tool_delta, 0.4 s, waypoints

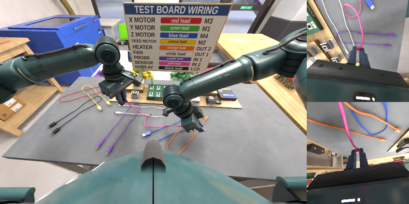R 195 393 222, 64 76 -10, 13 2 99, 11. L -130 326 309, -2 100 2, -56 1 -83, 11. Base. Head 0 47. Camera 465, 0 73 68, 100 0 0

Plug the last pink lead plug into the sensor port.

R395572454505555509490 L576412457502522480489 B500500500 E501500
